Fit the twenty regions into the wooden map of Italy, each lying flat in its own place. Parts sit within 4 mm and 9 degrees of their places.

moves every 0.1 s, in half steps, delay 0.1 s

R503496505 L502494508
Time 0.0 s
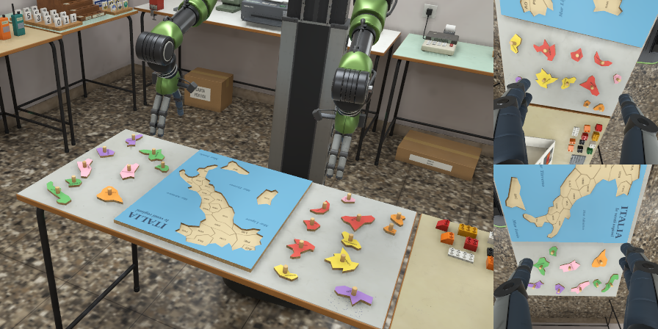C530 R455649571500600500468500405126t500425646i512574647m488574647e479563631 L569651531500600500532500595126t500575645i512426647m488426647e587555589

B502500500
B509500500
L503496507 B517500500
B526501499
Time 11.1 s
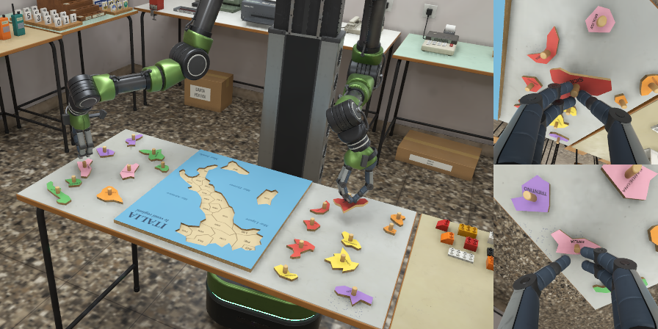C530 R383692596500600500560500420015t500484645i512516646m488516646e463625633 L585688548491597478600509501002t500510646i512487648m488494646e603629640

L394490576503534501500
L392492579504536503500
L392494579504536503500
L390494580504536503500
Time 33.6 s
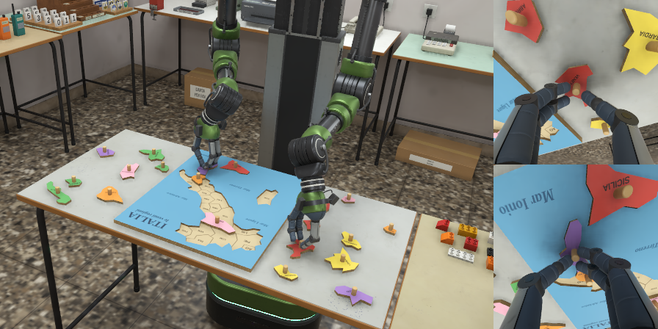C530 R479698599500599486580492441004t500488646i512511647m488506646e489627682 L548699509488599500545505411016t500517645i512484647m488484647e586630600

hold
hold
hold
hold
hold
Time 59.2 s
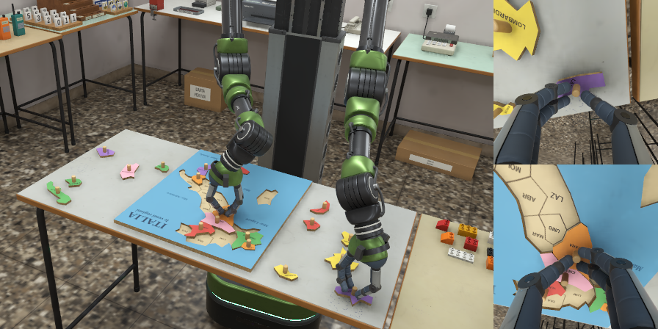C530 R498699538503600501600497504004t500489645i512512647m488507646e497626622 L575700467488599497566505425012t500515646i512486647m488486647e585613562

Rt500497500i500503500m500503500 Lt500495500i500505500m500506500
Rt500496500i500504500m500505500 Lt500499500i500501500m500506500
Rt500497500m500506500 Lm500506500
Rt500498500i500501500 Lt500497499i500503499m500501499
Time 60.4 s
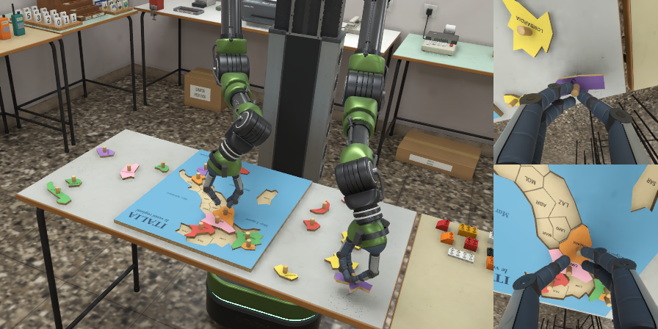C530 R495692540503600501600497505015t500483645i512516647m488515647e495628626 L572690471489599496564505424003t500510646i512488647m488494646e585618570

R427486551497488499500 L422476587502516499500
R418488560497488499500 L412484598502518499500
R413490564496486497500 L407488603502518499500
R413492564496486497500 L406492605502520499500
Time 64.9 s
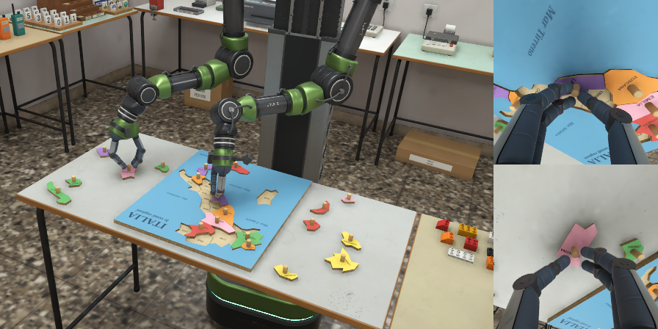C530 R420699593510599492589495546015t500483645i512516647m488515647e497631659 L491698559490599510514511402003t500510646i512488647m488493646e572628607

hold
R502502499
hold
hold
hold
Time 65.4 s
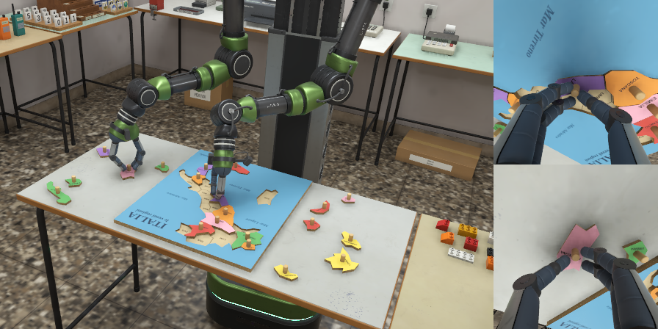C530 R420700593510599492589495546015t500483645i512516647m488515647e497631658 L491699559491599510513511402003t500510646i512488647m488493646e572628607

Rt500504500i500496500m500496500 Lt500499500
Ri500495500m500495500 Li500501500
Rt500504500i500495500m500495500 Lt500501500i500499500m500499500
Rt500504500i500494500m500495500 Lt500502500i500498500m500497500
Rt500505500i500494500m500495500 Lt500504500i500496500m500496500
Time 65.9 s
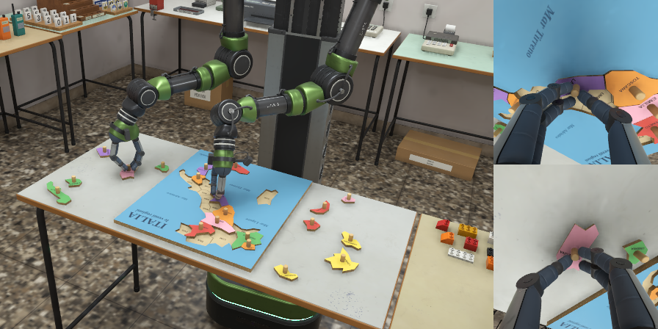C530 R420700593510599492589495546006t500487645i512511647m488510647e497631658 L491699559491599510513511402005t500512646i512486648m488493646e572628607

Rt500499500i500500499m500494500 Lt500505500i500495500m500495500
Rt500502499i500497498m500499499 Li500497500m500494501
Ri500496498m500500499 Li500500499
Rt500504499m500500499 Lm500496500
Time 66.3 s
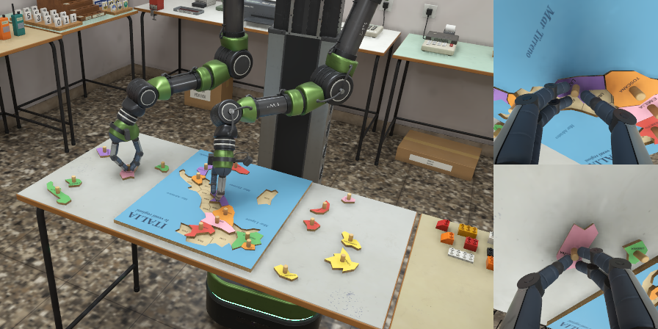C530 R420700593510599492589495546004t500487646i512511647m488506646e497631658 L491699559491599510513511402014t500516646i512483648m488487646e572628607

Lm500498500
L503494501
L503476501
R503494501 L504456500m500499500
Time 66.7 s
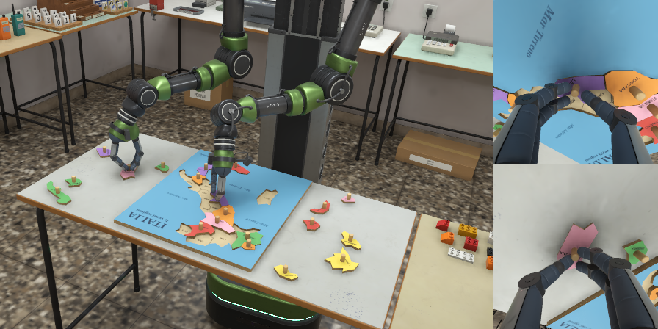C530 R420700593510599492589495546003t500488646i512511647m488506646e497631658 L492698559491599510514511402015t500517646i512484647m488485646e572628607

R503476501 L509454496
R505456502 L521466488
R513444498500502500500 L537480475
R529442495500504500500 L555486462498500501500
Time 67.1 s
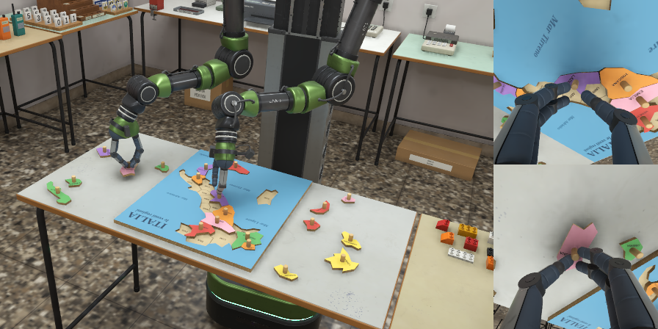C530 R420696593510599492589495545003t500488646i512511647m488506646e498631659 L493692558490599510513511402016t500517646i512484647m488484646e573629607

R552450488502506499500 L570488448
R577460480502508499500 L582488440
R601472475502512499500 L589490435498500501500
R618480469502514499500 L592490433
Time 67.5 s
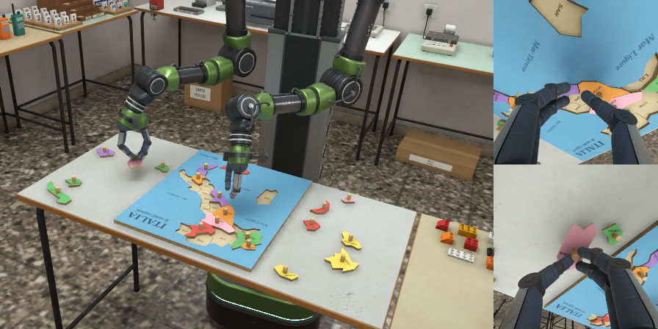C530 R431688590510599493591494542003t500488646i512511647m488506646e501631664 L506690548490599509513511401016t500517646i512484647m488484646e581630608

R628488467501514497500 L594492432496500502500
R632490465501514497500 L594494432
R633492467499514498500 L594494432
R633494467499514498500 L592496433497502499500
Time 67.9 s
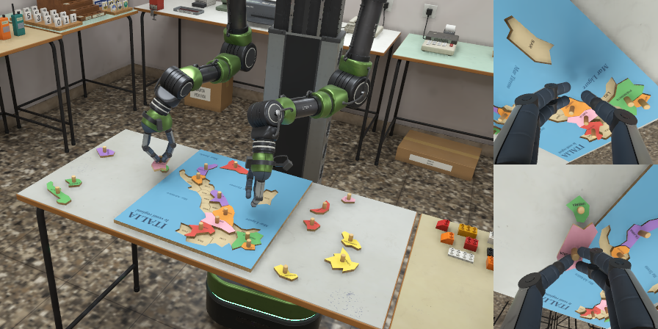C530 R452686584510599493594493534003t500488646i512511647m488506646e500629673 L521689537489599508513510401016t500517646i512484647m488484646e587631610

R635496466501514497500 L591496431496502500500
R634496464501516497500 L592498433
R634498464501516497500 L592500433
R634498464501516497500 L594502432497500499500
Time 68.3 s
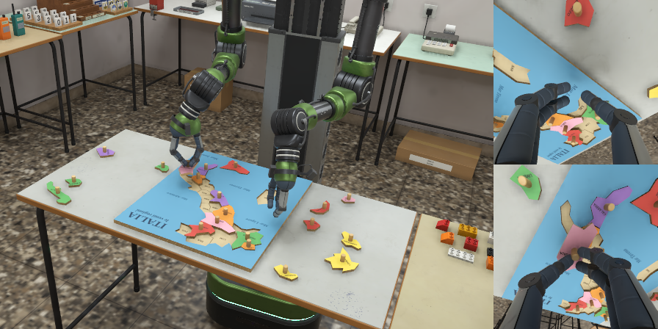C530 R470686579509599492596493527003t500488646i512511647m488506646e494629674 L534689527489599507512509401016t500517646i512484647m488484646e589631610

R635502466501514497500 L592502433496500500500
R635502466503514496500 L592502433
R635504466502514495500 L592504433
R635504466502514495500 L592506433
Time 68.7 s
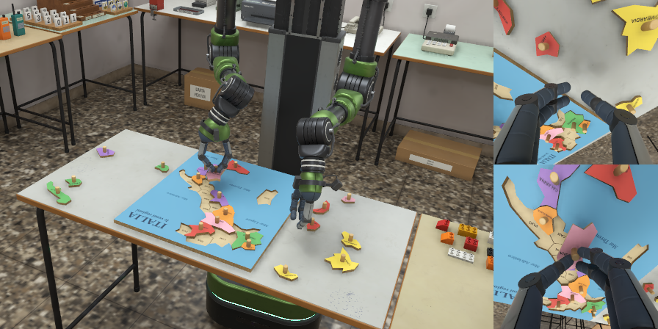C530 R492686574509599492598493519003t500488646i512511647m488506646e488631668 L548689516489599506512507401016t500517646i512484647m488484646e590631608

R635508466503514496500 L591506431498500501500
R632508465503514496500 L590506434496502500500
R622508468503514496500 L584506439
R607508473501512497500 L574506446
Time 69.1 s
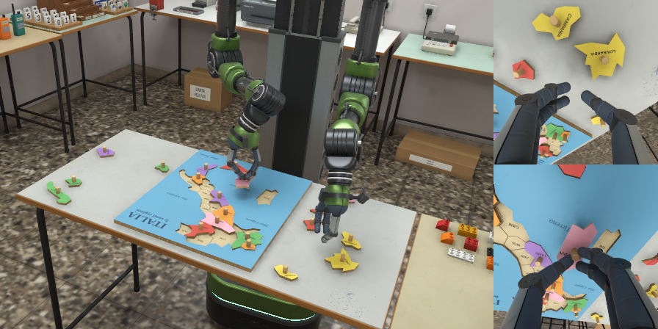C530 R513688568510599492599491511003t500488646i512511647m488506646e490632655 L563691505488599505512506401016t500517646i512484647m488484646e591631603

R583506480501510497500 L558506459
R560504486 L542504471
R535502494 L523502484
hold
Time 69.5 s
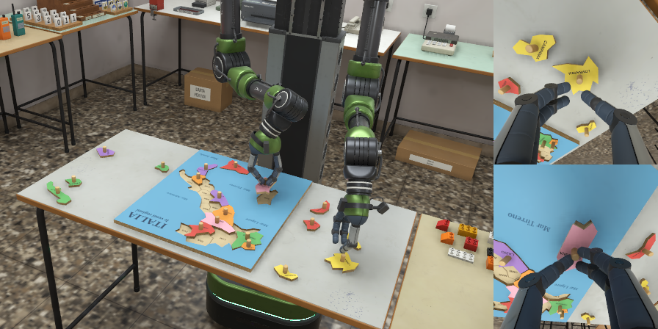C530 R528689564510599492599490506003t500488646i512511647m488506646e496631644 L573692497488599504511506401016t500517646i512484647m488484646e592630598

hold
hold
hold
hold
hold
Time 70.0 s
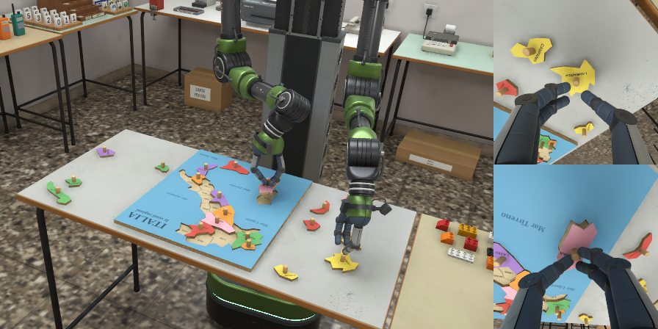C530 R528689564511599492599490506003t500488646i512511647m488506646e496631644 L573692497489599504511505401016t500517646i512484647m488484646e592629597

R496500502 L497498504
L495498504
hold
hold
hold
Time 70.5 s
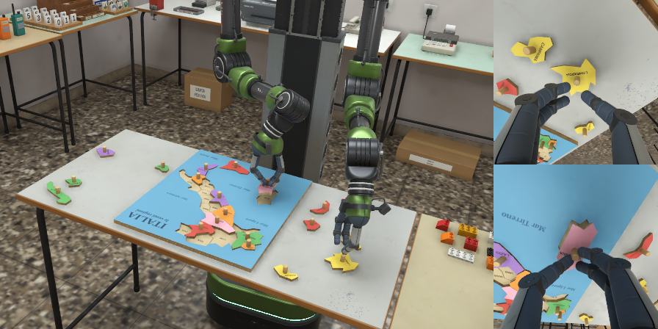C530 R528689564511599492599490506003t500488646i512511647m488506646e496631644 L573692497489599504511505401016t500517646i512484647m488484646e592629598

hold
R501516502497502504500 L500510500498500501500
R501534502496504506500 L500520500
R501546502 L501530502
R501544502 L501532502
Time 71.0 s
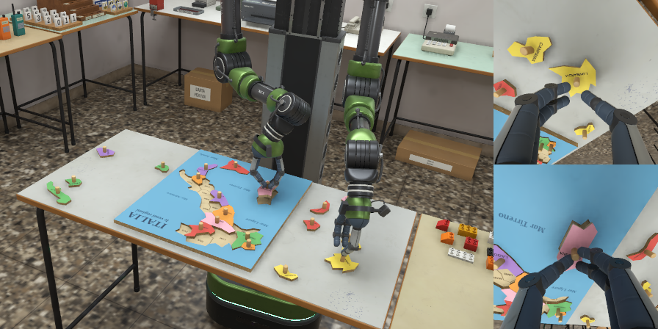C530 R528692564508599491600492504003t500488646i512511647m488506646e496631644 L573694497488599504511505401016t500517646i512484647m488484646e592630598

R501534502 L501530502
R501522502 L500524500
R501514502 L499518503
R499508503 L499512503
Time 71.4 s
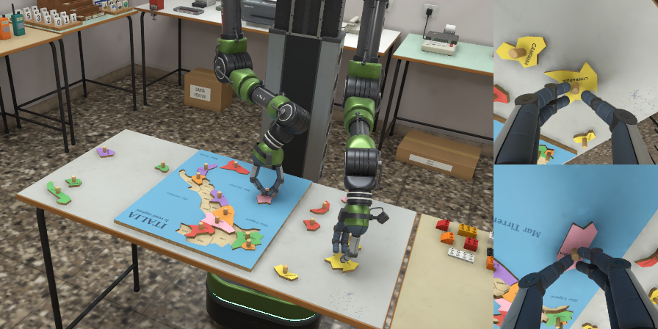C530 R528698564508599491600493504003t500488646i512511647m488506646e497631643 L573699497488599503511505401016t500517646i512484647m488484646e592629597

R499504503
L499502503
hold
hold
Rt500501499i500498499 Lt500494499i500505500m500504500
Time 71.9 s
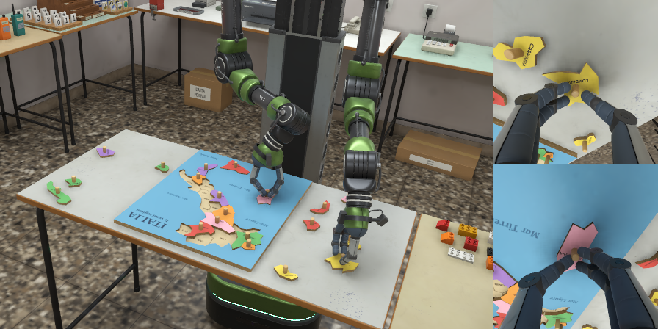C530 R528699564508599490600493504003t500489646i512511647m488506646e497631643 L573700497488599503511505401016t500517646i512484647m488484646e592629597

Rt500499500i500499500
Rt500498500i500501500m500502500 Lt500494500i500505500m500504500
Rt500497500i500503500m500503500 Lt500495500i500505500m500505500
Rt500496500i500504500m500505500 Lt500501500i500501500
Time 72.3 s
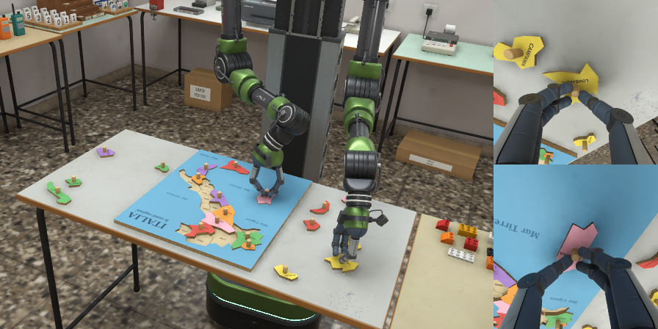C530 R528699564508599491600493504005t500487645i512512647m488507646e497631643 L573700497488599503511505401007t500511646i512487647m488488646e592629597

Rt500496500i500505499m500507500 Li500500499m500505500
Ri500503499 Lm500505500
Rt500499500i500501500m500505501 Lm500505500
Lt500496499i500504499m500500499
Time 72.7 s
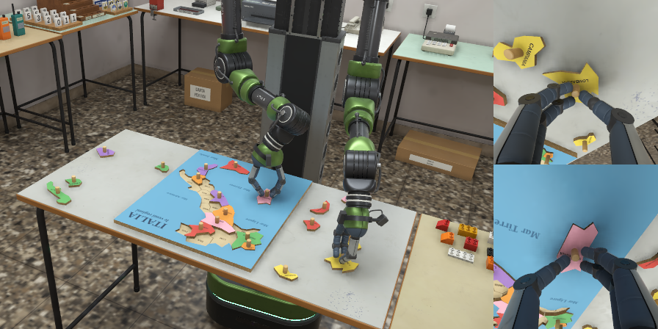C530 R528699564508599491600493504015t500483645i512516646m488514646e497631643 L573700497488599503511505401006t500513646i512487647m488494647e592629597

hold
R499486503
R499464503
R494454505501498502500 L499486503t500498499
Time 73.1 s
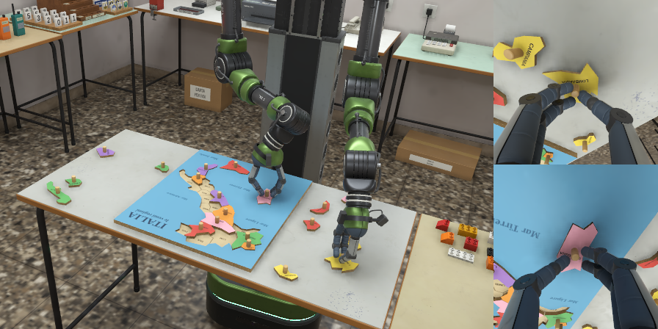C530 R528698564508599491600493504016t500483645i512516647m488516647e497631643 L573700497488599503511505401004t500511645i512488647m488493646e592629597

R484460508501496502500 L499466503
R464474517503492505500 L493448503500498500500
R441482529503486507500 L482440504500494500500
R417486540504480509500 L462444509502488499500
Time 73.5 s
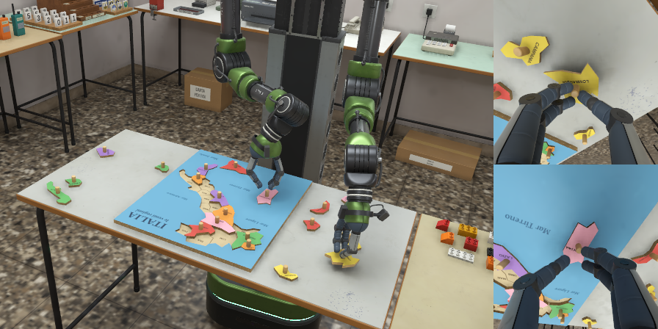C530 R525692565506599492600494507016t500483645i512516647m488516647e496631645 L573695497488599503512505401004t500511645i512488647m488493646e592629598

R396488548505476511500 L436452515502480499500
R384488554506472513500 L410464521502472499500
R377490557506470513500 L389474523502464499500
R375492558507470514500 L375482527502460499500
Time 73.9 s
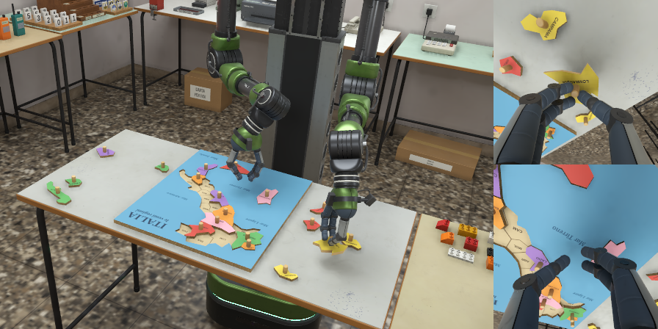C530 R508690573502600495598499520016t500483645i512516647m488516647e490632656 L562688499488599503523505403004t500511645i512488647m488493646e590629598

R375494558507470514500 L369488528503458501500
R375496558509470514500 L367492529503458501500
R375498558509470514500 L366494527503458501500
R375500558509470514500 L367498529503458501500
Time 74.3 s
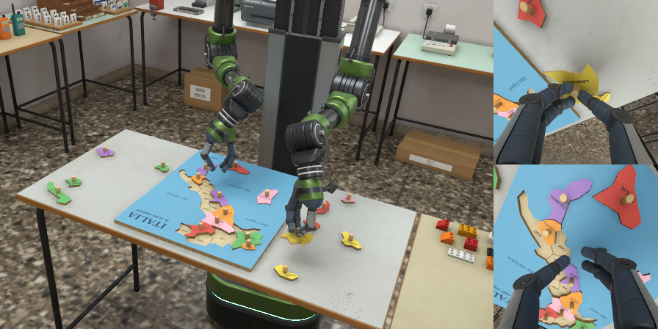C530 R488689582495600500593504537016t500483645i512516647m488516647e486630670 L541686503488599501545507411004t500511645i512488647m488493646e583628595

R378504559509470514500 L367500529503456501500
R378506559511470513500 L367504529503456501500
R378508559511470513500 L367506529503456501500
R382510555510472511500 L373508528503460501500
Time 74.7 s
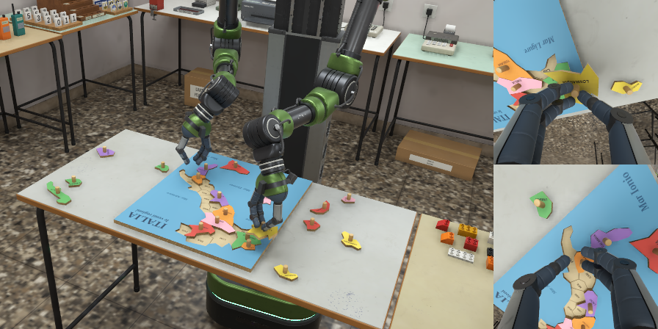C530 R465690592488599505584508554016t500483645i512516647m488516647e493626685 L517687508488599500567508426004t500511645i512488647m488493646e568622587

R393510550510474511500 L386508526503464501500
R413508540508478507500 L406508521503470501500
R435508531508484507500 L430506516503476501500
R458504523504490505500 L456504510
